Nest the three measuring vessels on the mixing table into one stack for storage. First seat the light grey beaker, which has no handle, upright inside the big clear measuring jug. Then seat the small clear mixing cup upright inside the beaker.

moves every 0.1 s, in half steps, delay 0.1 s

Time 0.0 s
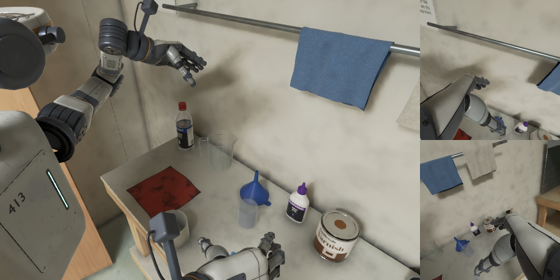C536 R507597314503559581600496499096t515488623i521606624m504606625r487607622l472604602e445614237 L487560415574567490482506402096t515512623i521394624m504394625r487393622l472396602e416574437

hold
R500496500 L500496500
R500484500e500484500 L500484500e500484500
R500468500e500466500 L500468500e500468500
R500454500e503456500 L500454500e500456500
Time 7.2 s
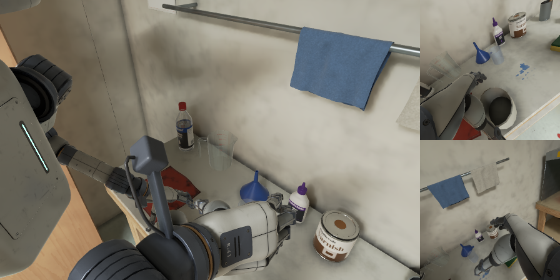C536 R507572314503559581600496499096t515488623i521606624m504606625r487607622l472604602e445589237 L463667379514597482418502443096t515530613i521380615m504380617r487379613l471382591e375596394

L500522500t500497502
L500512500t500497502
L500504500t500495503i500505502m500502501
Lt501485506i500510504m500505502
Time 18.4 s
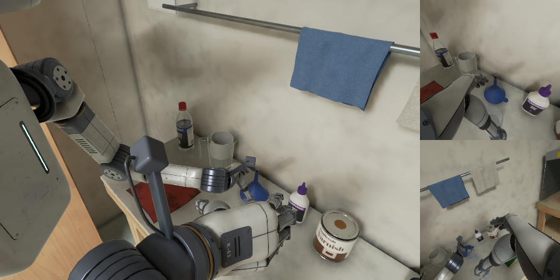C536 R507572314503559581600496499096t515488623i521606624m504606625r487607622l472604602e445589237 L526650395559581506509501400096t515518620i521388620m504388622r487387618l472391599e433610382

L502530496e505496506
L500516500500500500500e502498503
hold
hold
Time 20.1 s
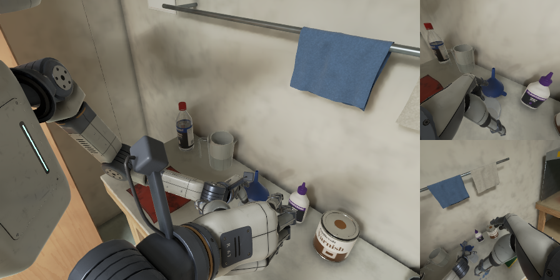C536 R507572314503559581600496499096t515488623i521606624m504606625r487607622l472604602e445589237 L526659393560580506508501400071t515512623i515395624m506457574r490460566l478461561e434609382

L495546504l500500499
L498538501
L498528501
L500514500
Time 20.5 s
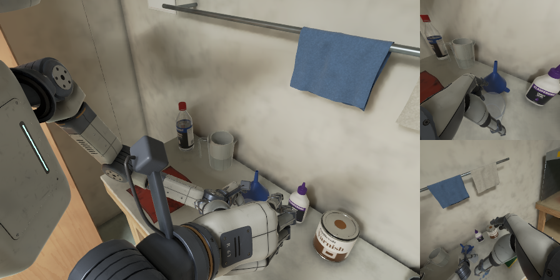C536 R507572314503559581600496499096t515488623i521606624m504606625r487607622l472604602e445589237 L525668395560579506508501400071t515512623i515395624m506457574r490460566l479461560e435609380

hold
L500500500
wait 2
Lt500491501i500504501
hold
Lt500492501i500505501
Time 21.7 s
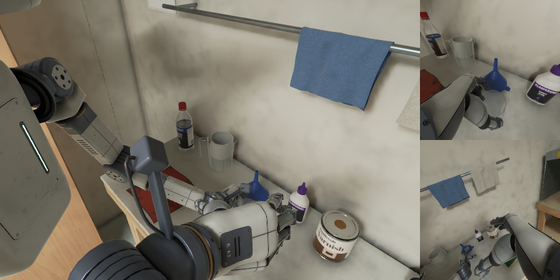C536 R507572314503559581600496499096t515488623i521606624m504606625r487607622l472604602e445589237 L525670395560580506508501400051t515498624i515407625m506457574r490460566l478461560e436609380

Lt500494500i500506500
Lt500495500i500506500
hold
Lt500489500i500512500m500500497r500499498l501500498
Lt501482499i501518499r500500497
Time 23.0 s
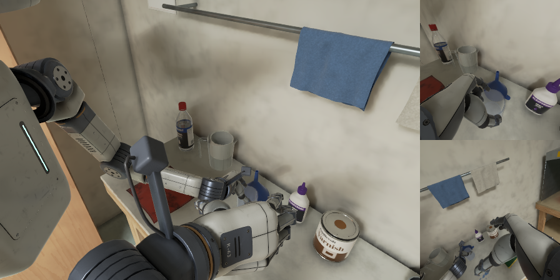C536 R507572314503559581600496499096t515488623i521606624m504606625r487607622l472604602e445589237 L524655398560580508512501401041t515492625i515415625m506457566r490460559l479460553e433609384

L486414558500480500500
L484420569502480499500
L482430576502478499500m500499499r499499499l500499499e505488534
L481440581500478500500e507484537
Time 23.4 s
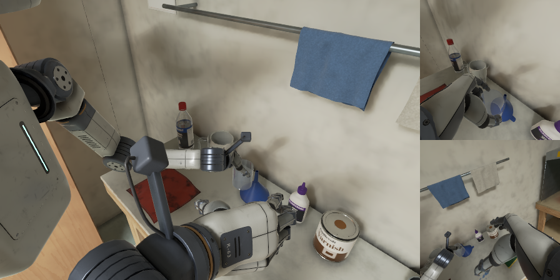C536 R507572314503559581600496499096t515488623i521606624m504606625r487607622l472604602e445589237 L520636412558579517527501404041t515492625i515415625m506457564r490459557l478459552e432608389

L480448587500478500500
L478456591500476500500t501481498m500499499r500499499
L476464595500476500500
L474474596501478502500
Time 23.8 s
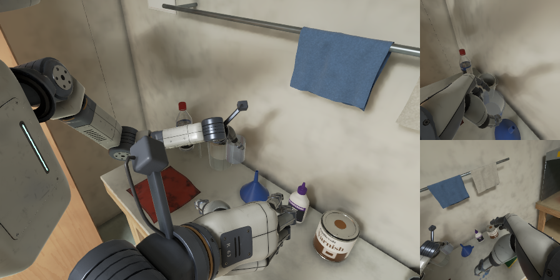C536 R507572314503559581600496499096t515488623i521606624m504606625r487607622l472604602e445589237 L515625432554580527544501410042t515492625i514415625m506455563r490458556l478458551e434605397

L475480601503478500500e505478536
L477488599502480499500e503478538
L475494603500480500500e503478535
L476506592500484500500
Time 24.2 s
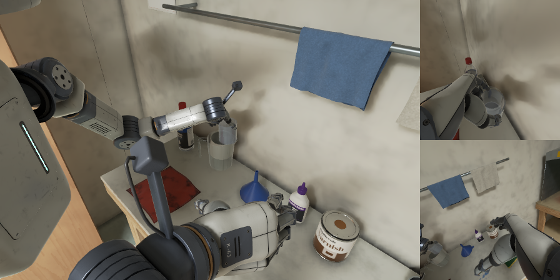C536 R507572314503559581600496499096t515488623i521606624m504606625r487607622l472604602e445589237 L509622454549579535557501418042t515492624i514414625m506455562r490458556l478458551e434600404

L478514578500488500500
L483518557500490500500
L491518534
L496514515
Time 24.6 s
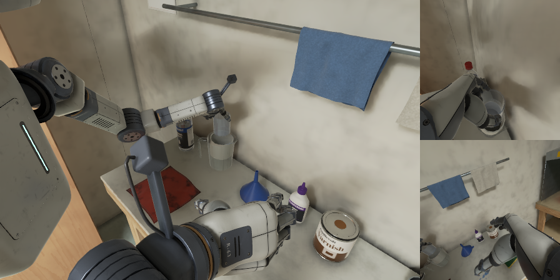C536 R507572314503559581600496499096t515488623i521606624m504606625r487607622l472604602e445589237 L505625470546580539564500424042t515492624i514414625m506455562r490458556l478458551e435597409

hold
L498502501
L500500500
Lt500482499i502519499r500499500
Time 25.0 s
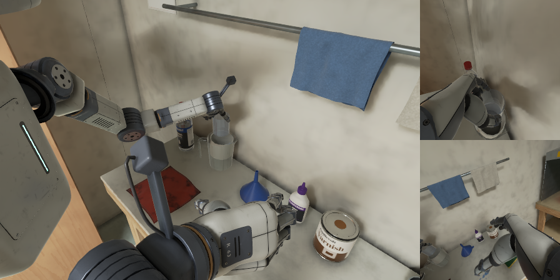C536 R507572314503559581600496499096t515488623i521606624m504606625r487607622l472604602e445589237 L504626471546580539564501424042t515492624i514414625m506455562r490458556l478458551e435597409

hold
hold
L500508497
L502518496
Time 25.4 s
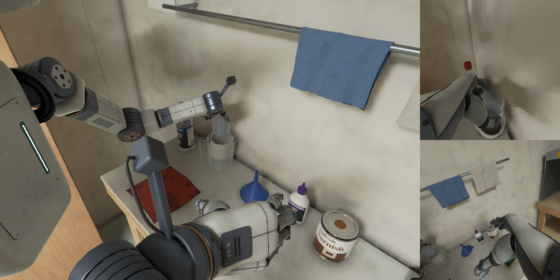C536 R507572314503559581600496499096t515488623i521606624m504606625r487607622l472604602e445589237 L505626471546580540564501424042t514492625i515415626m506455562r490457556l478458551e435597409

L504528495
L505534496
L503544498
L500552500
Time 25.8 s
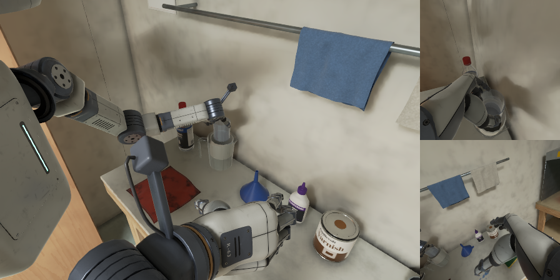C536 R507572314503559581600496499096t515488623i521606624m504606625r487607622l472604602e445589237 L505633471546580540564501424042t514492625i515415626m506455562r490457556l478458551e436598407

L499552498
L499550498
L499544498
L500534500
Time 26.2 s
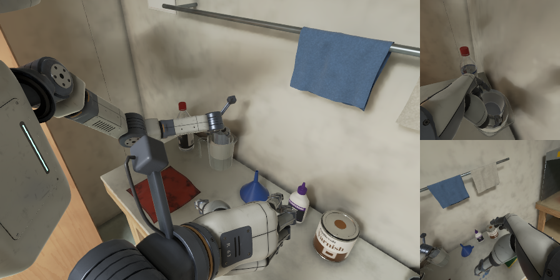C536 R507572314503559581600496499096t515488623i521606624m504606625r487607622l472604602e445589237 L505645471546580540565501424042t514492625i515415626m506455562r490457556l478458551e438599405

L500524500t502481498
L500518500
L499510498
L500506500
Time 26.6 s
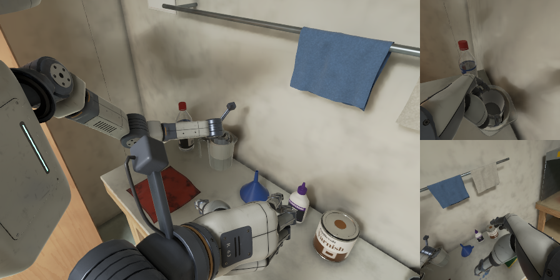C536 R507572314503559581600496499096t515488623i521606624m504606625r487607622l472604602e445589237 L505650471546580540565501424042t514492624i515415626m506455562r490457556l478458551e439599403

L500504500
hold
hold
hold
L500496500t501491500i501509500
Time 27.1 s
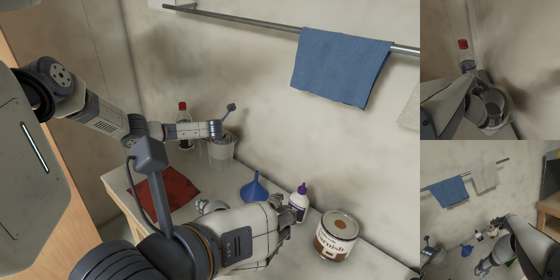C536 R507572314503559581600496499096t515488623i521606624m504606625r487607622l472604602e445589237 L505651471546580540565501424042t514492624i515415626m506455562r490457556l478458551e440599403

L500492500t499500500i500501500
L498486501t500502500i500498500
L500478500t500504500i500496500
L499466498t501508500i500491500m500501503r500501502l500501501e488498511
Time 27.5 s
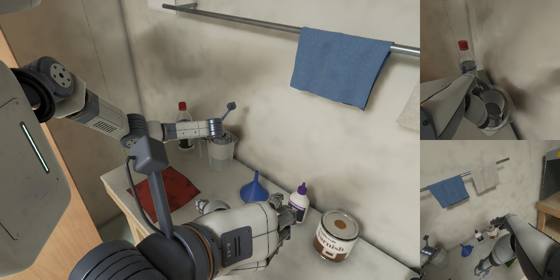C536 R507572314503559581600496499096t515488623i521606624m504606625r487607622l472604602e445589237 L505649471546580540565501424045t514494624i515413626m506455562r490457556l478458551e439599404

L498456497m500501506r500500504l500501504e485498514
L492442493i500496500m500500507r500501504l500501503e480500513
L486432485t500501500m500500506l501501505e474504512
L474430472m500500506r500503504l500500503
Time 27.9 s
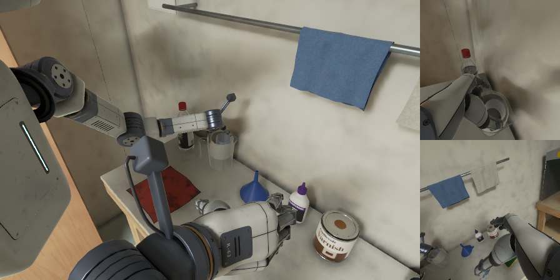C536 R507572314503559581600496499096t515488623i521606624m504606625r487607622l472604602e445589237 L505639470546580540564501424056t515501624i515405626m506456568r490457560l478460554e436599406

L462434459r500502504
L449450448r500501504l500500502
L442466438r500500502
L446482440r500500502
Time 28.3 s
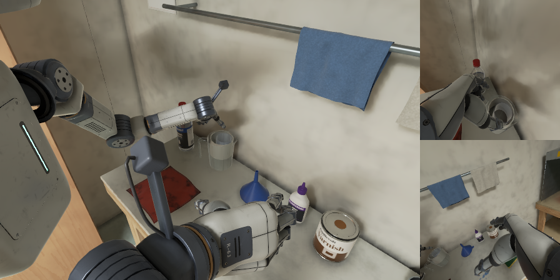C536 R507572314503559581600496499096t515488623i521606624m504606625r487607622l472604602e445589237 L497625461546579540564501423056t515501624i515405626m506456573r490460564l478460557e426601406

L453492450e456512488
L467498465l501501501e468506494
L479500478
L490502490m500500501
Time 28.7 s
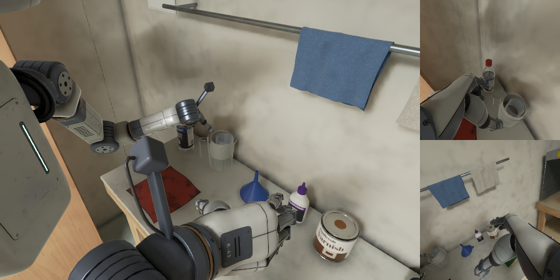C536 R507572314503559581600496499096t515488623i521606624m504606625r487607622l472604602e445589237 L486622450546579540564501423056t515501624i515405626m506456574r490460566l478460559e416604404

hold
hold
hold
hold
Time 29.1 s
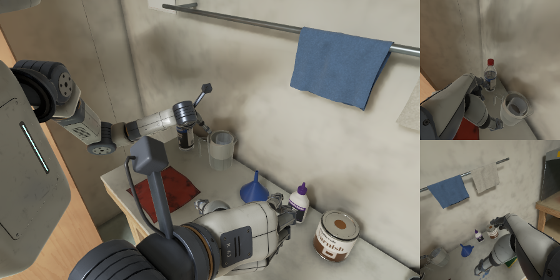C536 R507572314503559581600496499096t515488623i521606624m504606625r487607622l472604602e445589237 L485622448546580540564501423056t515501624i515405626m506456574r490460566l479461559e415605403

hold
hold
hold
hold
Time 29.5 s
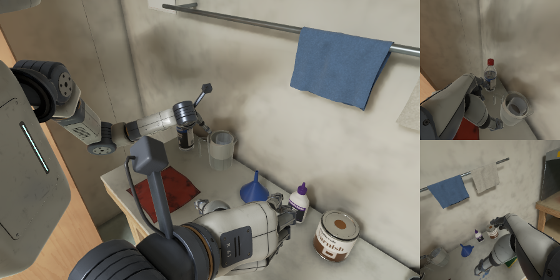C536 R507572314503559581600496499096t515488623i521606624m504606625r487607622l472604602e445589237 L485622448546580540564501423056t515501624i515405626m506456575r490460566l479461559e415605403

hold
hold
hold
hold
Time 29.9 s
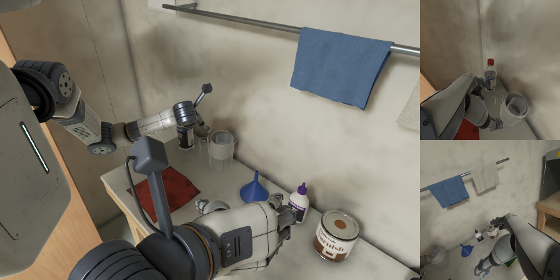C536 R507572314503559581600496499096t515488623i521606624m504606625r487607622l472604602e445589237 L485622448546580540564501423056t515501624i515405626m506456575r490460566l479461559e415605403

done
